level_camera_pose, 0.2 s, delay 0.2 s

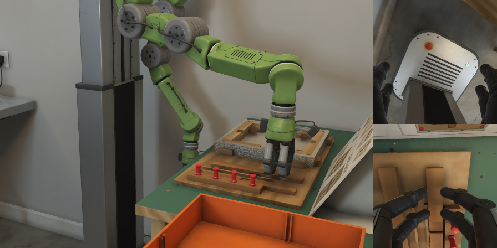R 241 428 1060, 0 100 0, -42 0 -91, 18, tips 18 -18 146, 18 16 145, -18 16 145, -18 -16 145. L 27 737 1668, -2 98 -18, 2 -18 -98, 126, tips 18 74 147, 18 -74 147, -18 -74 147, -18 74 147. Base. Camera 1308, 1 28 96, 100 -2 0
R560607515500600500458500409018t500500500i500500500m500500500r500500500 L507684667498598482502482402126t500500500i500500500m500500500r500500500 B500500500

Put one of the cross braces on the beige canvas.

R559612515500600500458500409025t500498501i500504501m500504501r500495501
